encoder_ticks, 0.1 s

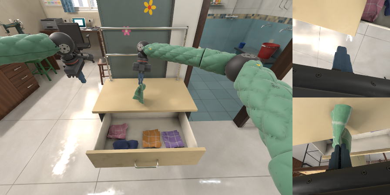R joints 91 20 -91 79 -64 96 -120, 803 42 944, -43 11 -90, -2 -99 -11, 2. L joints 115 65 -110 119 89 -79 -35, 709 348 1017, 24 0 -97, -97 -3 -24, 0. Torso joints 592. Base. Head 0 39. Camera 150 4 1361, 77 0 -64, 0 -100 0
3082,2275,1008,2945,1319,3142,681,2,3360,2785,796,3402,3062,1149,1650,0,592,0,0,2048,2049,2492

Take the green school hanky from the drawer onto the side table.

3073,2304,1011,2963,1321,3104,669,0,3360,2785,796,3402,3063,1148,1649,0,591,0,0,2048,2049,2491
